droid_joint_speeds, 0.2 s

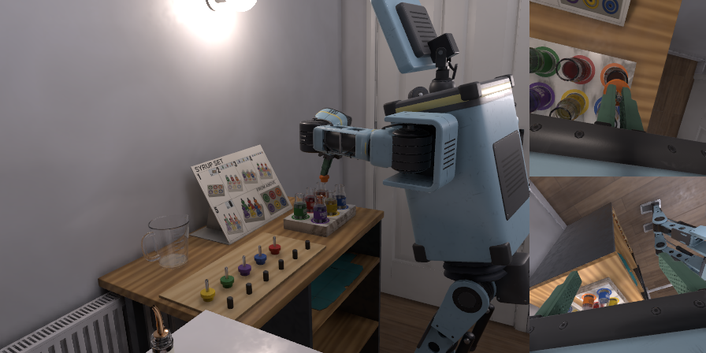R joints 146 93 -118 125 -72 93 130, 313 -394 1096, 2 25 -97, -100 8 0, 110. L joints 104 -5 -91 73 72 -87 -95, 521 -90 1035, 33 3 -94, 13 -99 1, 8. Torso joints 491. Base. Camera -428 1278 1470, 66 -71 -26, -74 -67 -5

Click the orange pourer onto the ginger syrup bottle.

[0.00, 0.00, 0.00, 0.00, 0.00, 0.00, 0.00, 0.00, 0.00, 0.00, 0.00, -0.01, 0.00, 0.01, -0.01, 1.00, 0.000, 0.000, 0.000, 0.00]
